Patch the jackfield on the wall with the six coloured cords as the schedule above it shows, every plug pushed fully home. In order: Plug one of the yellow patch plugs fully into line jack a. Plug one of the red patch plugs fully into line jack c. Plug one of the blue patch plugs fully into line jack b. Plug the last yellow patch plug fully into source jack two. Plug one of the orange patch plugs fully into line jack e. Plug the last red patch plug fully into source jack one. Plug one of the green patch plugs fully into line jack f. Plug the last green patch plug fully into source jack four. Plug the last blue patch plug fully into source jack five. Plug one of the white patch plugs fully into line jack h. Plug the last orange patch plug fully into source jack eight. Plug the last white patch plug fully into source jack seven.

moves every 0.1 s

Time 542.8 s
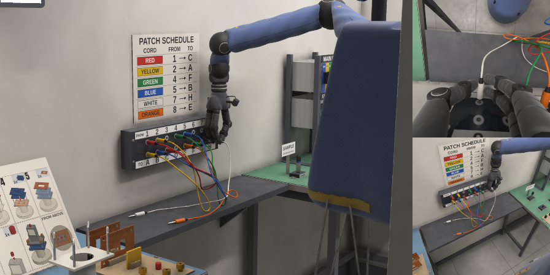C510 R516609853500600500438500421011t500481677i515514678m485515678e619491855

Ri500496500m500501500
Ri500496500m500501500
Ri500496500
Ri500496500
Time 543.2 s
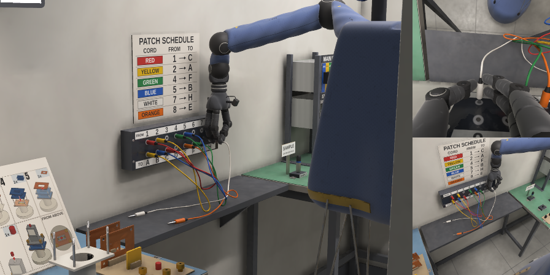C510 R516609853500600500438500421010t500480677i515510678m485515678e619491855

Rt500506498i500497498m500495498
Rt500518492i500488494m500486494
Rt500523490i500484492m500482493
Rt500522490m500483493
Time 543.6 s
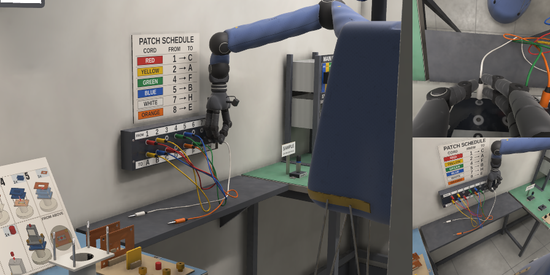C510 R516609853500600500438500421005t500483675i515509677m485513677e619491855

Ri500484492
R498499500t500522489i500483492m500483492
R495499503i500482492m500482492e493500498
R492498505t500524488i500481491m500481491
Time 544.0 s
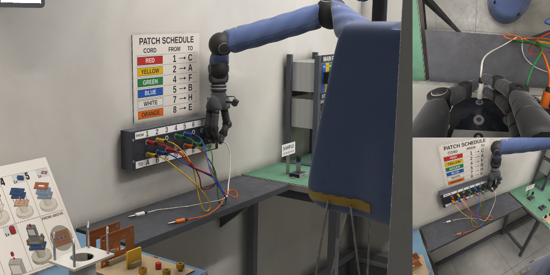C510 R515609853501600499438500421005t500484675i515509677m485513677e618490855

R490498506t500527486i500479489m500478490
R489499506t500528485i500478489m500477489
R492499505
R494498503t500528485
